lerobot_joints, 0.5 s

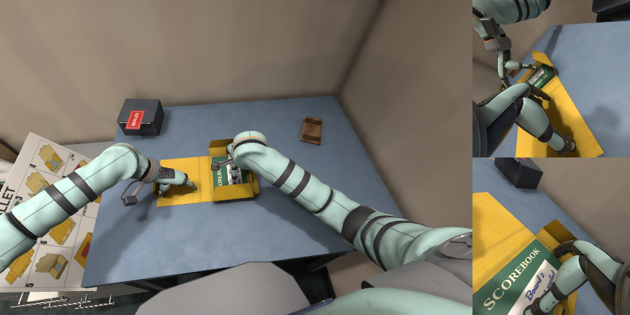R joints 24 23 -31 105 40 -100 84, 467 -131 807, -8 12 -99, 98 -16 -10, 81, tips 12 -19 99, 18 98 99, 3 97 101. L joints 48 33 -58 86 98 -65 -29, 435 35 791, 0 -1 -100, 4 100 -1, 55, tips 15 7 102, 13 -84 105, 5 -37 63. Torso joints 274. Base. Head -17 50. Camera 112 -23 1391, 54 -19 -82, -29 -96 3
{"right_j1.pos": 24.2, "right_j2.pos": 22.7, "right_j3.pos": -31.1, "right_j4.pos": 105.4, "right_j5.pos": 39.9, "right_j6.pos": -100.2, "right_j7.pos": 83.7, "right_grip.pos": 100, "right_thumb_x.pos": 12.4, "right_thumb_y.pos": -18.8, "right_thumb_z.pos": 99.1, "right_index_x.pos": 17.6, "right_index_y.pos": 97.9, "right_index_z.pos": 99.0, "right_middle_x.pos": 2.7, "right_middle_y.pos": 96.8, "right_middle_z.pos": 101.4, "left_j1.pos": 47.8, "left_j2.pos": 33.2, "left_j3.pos": -57.5, "left_j4.pos": 85.8, "left_j5.pos": 98.0, "left_j6.pos": -65.5, "left_j7.pos": -29.3, "left_grip.pos": 68, "left_thumb_x.pos": 14.6, "left_thumb_y.pos": 7.3, "left_thumb_z.pos": 102.1, "left_index_x.pos": 13.0, "left_index_y.pos": -84.2, "left_index_z.pos": 104.8, "left_middle_x.pos": 5.1, "left_middle_y.pos": -36.8, "left_middle_z.pos": 62.8, "t1.pos": 274.0, "forward.pos": 0.0, "left.pos": 0.0, "turn_left.pos": 0.0, "pan.pos": -16.9, "tilt.pos": 50.2}

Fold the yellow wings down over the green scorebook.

{"right_j1.pos": 19.1, "right_j2.pos": 27.7, "right_j3.pos": -20.1, "right_j4.pos": 119.4, "right_j5.pos": 56.7, "right_j6.pos": -101.5, "right_j7.pos": 84.1, "right_grip.pos": 100, "right_thumb_x.pos": 12.5, "right_thumb_y.pos": -24.4, "right_thumb_z.pos": 95.2, "right_index_x.pos": 17.6, "right_index_y.pos": 102.8, "right_index_z.pos": 95.2, "right_middle_x.pos": 3.4, "right_middle_y.pos": 103.5, "right_middle_z.pos": 96.6, "left_j1.pos": 47.7, "left_j2.pos": 33.0, "left_j3.pos": -57.8, "left_j4.pos": 85.2, "left_j5.pos": 97.4, "left_j6.pos": -65.5, "left_j7.pos": -29.3, "left_grip.pos": 50, "left_thumb_x.pos": 16.9, "left_thumb_y.pos": 6.3, "left_thumb_z.pos": 102.3, "left_index_x.pos": 13.7, "left_index_y.pos": -74.3, "left_index_z.pos": 106.7, "left_middle_x.pos": 5.1, "left_middle_y.pos": -36.9, "left_middle_z.pos": 62.8, "t1.pos": 273.8, "forward.pos": -0.1, "left.pos": 0.0, "turn_left.pos": 0.0, "pan.pos": -16.8, "tilt.pos": 50.1}
